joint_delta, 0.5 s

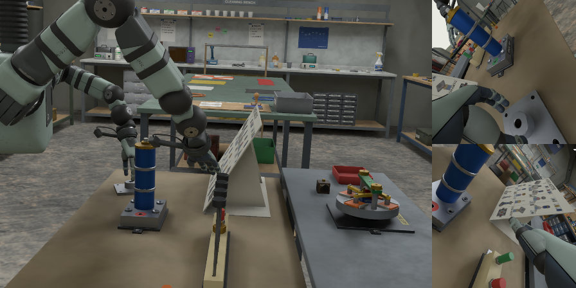R joints 139 23 3 112 -17 -14 -69, 479 -168 143, 0 0 -100, 50 87 0, 25, tips 46 87 62, 22 120 81, 4 128 85, -14 121 82. L joints 128 86 31 125 40 -10 -121, 344 271 52, 0 0 -100, -38 92 0, 49, tips 13 -9 105, 20 -70 105, 5 -70 105, -9 -34 55. Torso joints 710. Base. Camera 264 -1320 502, 21 95 -21, 98 -21 4

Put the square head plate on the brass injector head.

R500500500500500500500499t500500500i500500500m500500500r500500500 L445458472472417505479484t500492500i500509500m500510500r500500500 B500500500
